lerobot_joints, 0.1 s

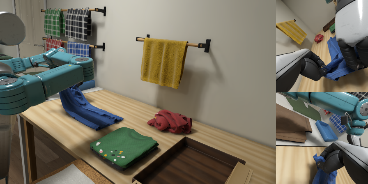R joints 119 -3 -87 90 -110 71 -123, 516 160 127, 0 0 -100, 76 65 0, 2, tips 16 42 122, 20 59 124, 4 60 124. L joints 99 37 -62 78 101 -74 -34, 647 147 127, 4 -10 -99, -32 94 -11, 0, tips 17 -43 122, 21 -57 125, 4 -55 124. Torso joints 116. Base. Camera -78 -877 462, 77 57 -28, 61 -79 8
{"right_j1.pos": 118.9, "right_j2.pos": -2.6, "right_j3.pos": -86.8, "right_j4.pos": 89.5, "right_j5.pos": -110.3, "right_j6.pos": 70.7, "right_j7.pos": -123.4, "right_grip.pos": 2, "right_thumb_x.pos": 16.0, "right_thumb_y.pos": 42.0, "right_thumb_z.pos": 121.7, "right_index_x.pos": 20.3, "right_index_y.pos": 58.8, "right_index_z.pos": 124.4, "right_middle_x.pos": 3.7, "right_middle_y.pos": 59.7, "right_middle_z.pos": 124.0, "left_j1.pos": 99.5, "left_j2.pos": 37.3, "left_j3.pos": -61.8, "left_j4.pos": 77.5, "left_j5.pos": 101.2, "left_j6.pos": -73.7, "left_j7.pos": -34.2, "left_grip.pos": 0, "left_thumb_x.pos": 16.8, "left_thumb_y.pos": -43.3, "left_thumb_z.pos": 121.6, "left_index_x.pos": 21.1, "left_index_y.pos": -57.3, "left_index_z.pos": 125.0, "left_middle_x.pos": 4.0, "left_middle_y.pos": -54.9, "left_middle_z.pos": 123.6, "t1.pos": 115.7, "forward.pos": 0.0, "left.pos": 0.0, "turn_left.pos": 0.0}

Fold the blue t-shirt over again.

{"right_j1.pos": 119.6, "right_j2.pos": -0.8, "right_j3.pos": -86.0, "right_j4.pos": 91.2, "right_j5.pos": -109.4, "right_j6.pos": 71.4, "right_j7.pos": -123.6, "right_grip.pos": 0, "right_thumb_x.pos": 17.2, "right_thumb_y.pos": 51.1, "right_thumb_z.pos": 118.3, "right_index_x.pos": 20.0, "right_index_y.pos": 49.7, "right_index_z.pos": 121.2, "right_middle_x.pos": 4.1, "right_middle_y.pos": 56.6, "right_middle_z.pos": 123.1, "left_j1.pos": 100.5, "left_j2.pos": 36.0, "left_j3.pos": -61.9, "left_j4.pos": 77.4, "left_j5.pos": 100.8, "left_j6.pos": -74.1, "left_j7.pos": -32.8, "left_grip.pos": 0, "left_thumb_x.pos": 17.3, "left_thumb_y.pos": -53.3, "left_thumb_z.pos": 117.5, "left_index_x.pos": 20.4, "left_index_y.pos": -46.3, "left_index_z.pos": 120.9, "left_middle_x.pos": 4.1, "left_middle_y.pos": -52.9, "left_middle_z.pos": 122.7, "t1.pos": 115.7, "forward.pos": 0.0, "left.pos": 0.1, "turn_left.pos": 0.0}
